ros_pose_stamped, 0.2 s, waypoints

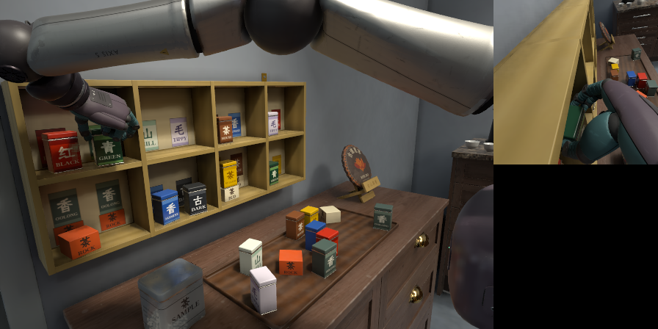R 736 258 1180, 72 -13 -69, -18 -98 0, 48, tips 15 15 124, 24 78 125, 6 78 125, -10 43 56, -22 42 51. Base. Camera 99 472 1241, 70 -68 -22, -70 -71 -4
pose: {position: {x: 0.7355, y: 0.2582, z: 1.1801}, orientation: {x: 0.914, y: -0.086, z: 0.395, w: 0.035}}
gripper: {position: 0.0478}
thumb: {thumb_x: 0.0146, thumb_y: 0.0155, thumb_z: 0.1243}
index: {index_x: 0.0236, index_y: 0.0782, index_z: 0.1251}
middle: {middle_x: 0.0058, middle_y: 0.0784, middle_z: 0.1251}
ring: {ring_x: -0.0101, ring_y: 0.0426, ring_z: 0.0560}
little: {little_x: -0.0219, little_y: 0.0416, little_z: 0.0511}
base: {forward: 0.0000, left: 0.0000, turn_left: 0.000}

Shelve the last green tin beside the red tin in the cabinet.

pose: {position: {x: 0.7359, y: 0.2589, z: 1.1770}, orientation: {x: 0.914, y: -0.085, z: 0.396, w: 0.035}}
gripper: {position: 0.0516}
thumb: {thumb_x: 0.0146, thumb_y: 0.0125, thumb_z: 0.1243}
index: {index_x: 0.0236, index_y: 0.0812, index_z: 0.1251}
middle: {middle_x: 0.0058, middle_y: 0.0815, middle_z: 0.1251}
ring: {ring_x: -0.0106, ring_y: 0.0421, ring_z: 0.0565}
little: {little_x: -0.0215, little_y: 0.0416, little_z: 0.0512}
base: {forward: 0.0000, left: -0.0001, turn_left: 0.000}
